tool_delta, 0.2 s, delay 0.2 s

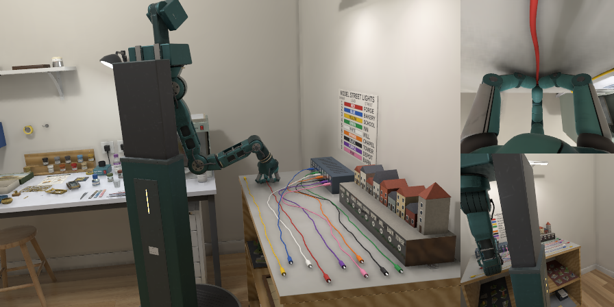R 137 566 1732, -6 81 58, -90 -29 32, 4, tips 0 -11 137, 10 6 136, -8 4 134. Base. Camera 572, -2 24 97, 100 7 0

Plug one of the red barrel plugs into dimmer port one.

R477505473504497505496t500508494i491495493m506496496 B500500500
